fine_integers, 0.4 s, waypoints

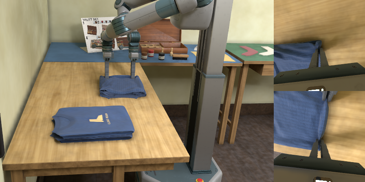R 318 -194 18, 0 11 -99, 0 -99 -11, 10. L 488 -196 19, 0 10 -99, 0 -99 -10, 8. Base. Camera 609 1776 710, -15 -92 -37, -99 14 5
31754,-19440,1838,-30327,-36,8,1038,48755,-19571,1946,-30367,62,19,760,0,0,0

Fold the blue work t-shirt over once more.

31687,-19283,1349,-30359,-51,48,520,48810,-19127,1439,-30345,-22,19,751,-1,13,5
